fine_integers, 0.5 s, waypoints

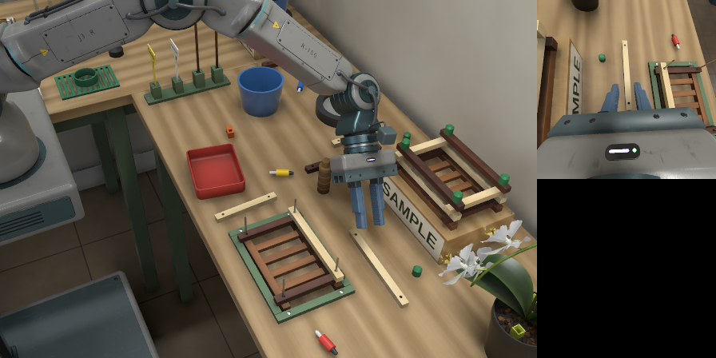R 614 -399 64, -18 -65 -74, -98 5 20, 27. Base. Camera 129 -933 828, 34 64 -69, 89 -46 1
61411,-39906,6412,17529,-17123,4558,2689,0,0,0

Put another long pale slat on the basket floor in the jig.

60583,-40833,1774,17531,-17122,4562,2689,-4,0,-1
